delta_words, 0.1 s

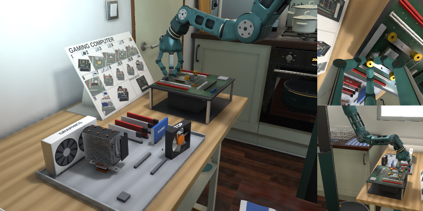R 47 348 1107, 0 100 0, 88 0 -47, 23, tips 0 -21 151, 16 9 150, -17 10 150. Base. Camera 488, 0 41 91, 100 0 0

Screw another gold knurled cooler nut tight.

R right 1 up 1 ccw 17 open 8t500497502i504503502m496502502 B500500500
